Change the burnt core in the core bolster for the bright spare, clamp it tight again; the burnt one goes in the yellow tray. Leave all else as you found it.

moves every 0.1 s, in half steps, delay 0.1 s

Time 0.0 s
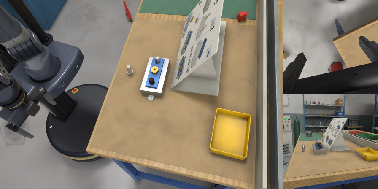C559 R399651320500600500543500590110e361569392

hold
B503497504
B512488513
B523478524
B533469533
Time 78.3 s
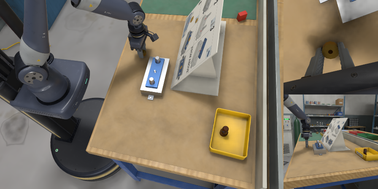C559 R471700422500600500470500405030e416583399

R501416492
R508404479
R519418448
R530444418
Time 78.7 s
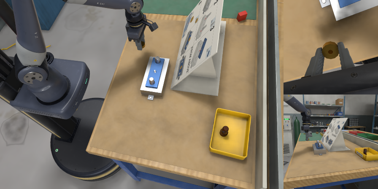C559 R474682414500600500470500405030e408577393

R538476399500498500500
R543494394
R540504395
R534512410498498500500
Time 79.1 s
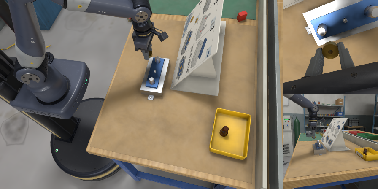C559 R482681394500600501471501404030e411578384

R520528445
R508538475
R501526494500500500500
hold
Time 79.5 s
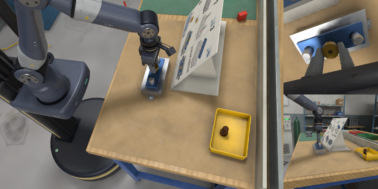C559 R486688387500600500471500404030e416581382

hold
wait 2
R496500499
R496502499
R498504500
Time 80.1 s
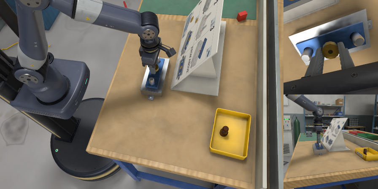C559 R485688387500600500471500404030e416581382

R498506498
R498508498
R498506500
R498502500
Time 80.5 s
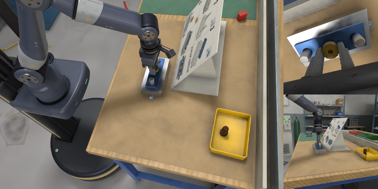C559 R485690387500600500471500404030e417581382

hold
hold
R500500500500550500500
R500500500500600500500
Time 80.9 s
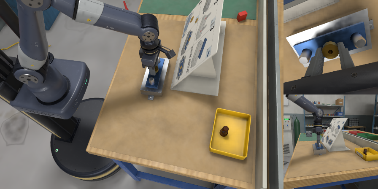C559 R485690387500600500448500415030e417581382

R500500498500618498500
R498500498500618500500
R498500498500616500500
R498500498498616500500
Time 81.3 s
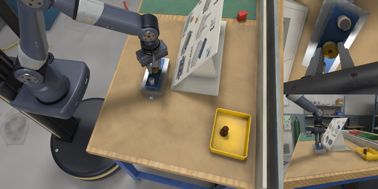C559 R485690387500600500403500476030e417581382

R498500498498618500500
R496500497500620500500
R496500497500618500500
R496500497498618500500
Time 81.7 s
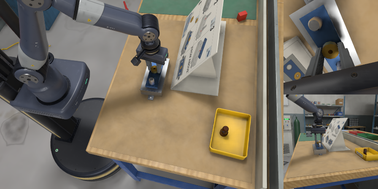C559 R486690387500600501428500569030e417581382

R494500497498616500500
R494500497500618500500
R494500499500618500500
R494500499498618502500
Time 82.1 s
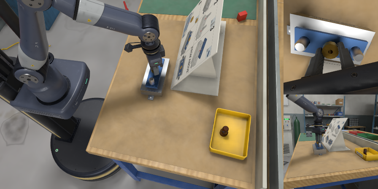C559 R486690386500600500509500600030e417581382

R494500499500616502500
R494500499500618500500
R494500501500618500500
R496500501500618500500
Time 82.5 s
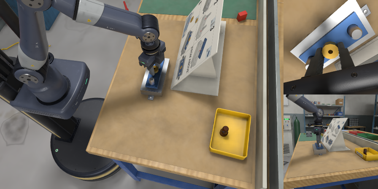C559 R486690386501600500577499564030e417581382

R496500501500616500500
R496500501500616500500
R498500502500616500500
R498500502500620500500
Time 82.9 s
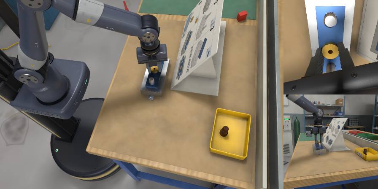C559 R485690386500600500598500480030e417581382

R500500502500618500500
R500500502500614500500
R500500502500592500500
R500500502500564500510
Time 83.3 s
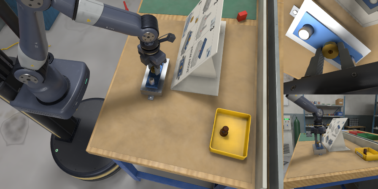C559 R485690386500600500553500415030e417581382

R500500502500534500509
R500500500
R500500500500502500500
hold
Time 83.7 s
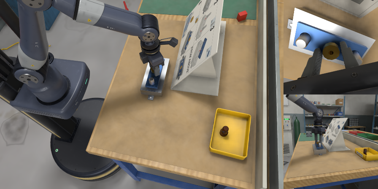C559 R486691387500600500539500408039e418582382

R498498500
hold
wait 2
R498498498500450500500
R498498498500400500500
